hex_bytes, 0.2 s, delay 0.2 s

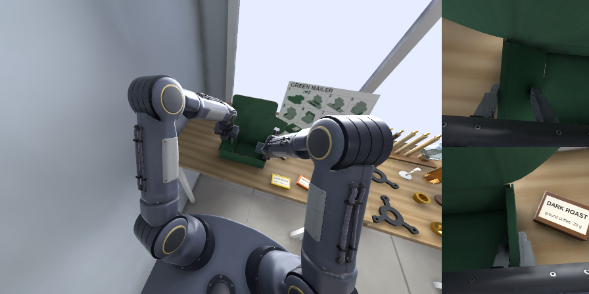R 240 641 465, 17 85 50, 95 0 -32, 9. L 34 602 520, 7 97 22, 95 0 -31, 46. Base. Camera 1446, 0 79 62, 100 0 0

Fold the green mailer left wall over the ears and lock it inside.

800800800800800800F0C800800800800800800947800800800
